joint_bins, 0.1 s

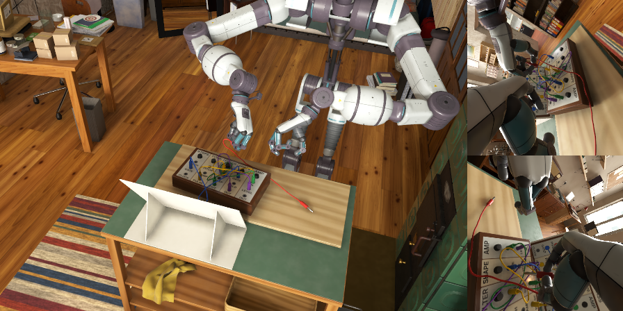R joints 68 54 -67 111 40 -61 10, 716 -223 1022, 29 -32 -90, 74 67 0, 0, tips 23 43 133, 28 69 136, 9 56 78. L joints 74 37 -78 115 34 -62 8, 660 -16 1013, 45 21 -87, -43 90 -1, 35, tips 23 -20 140, 23 -96 141, 9 -54 93. Torso joints 554. Base. Camera 1870 211 2044, -71 -26 -66, -38 92 4

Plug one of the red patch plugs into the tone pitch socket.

128 134 126 128 133 144 106 0 128 128 128 128 128 128 128 128 128 128 128 128 128 127 127 128 75 128 128 128 128 128 128 128 128 128 128 128 128 128
